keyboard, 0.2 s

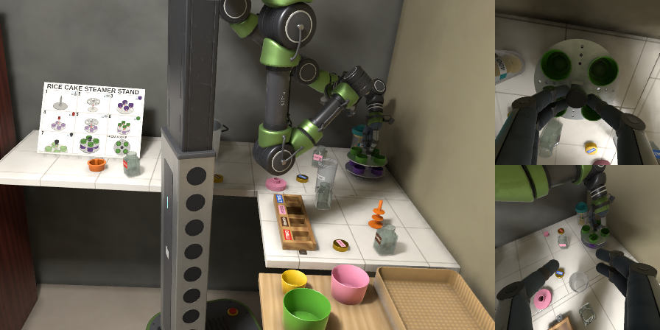R 364 461 1565, 30 64 71, 92 0 -39, 54, tips 0 -36 145, 12 35 147, -12 35 146. L 567 679 1787, 0 100 0, 9 0 -100, 23, tips 0 21 145, 12 -20 147, -12 -19 146. Base. Camera 1708, 3 41 91, 100 -8 0

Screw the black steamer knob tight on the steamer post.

L> a1 f1 s1 q1 z4 thumb 0 3 1 index 0 -5 0 middle 0 -5 0
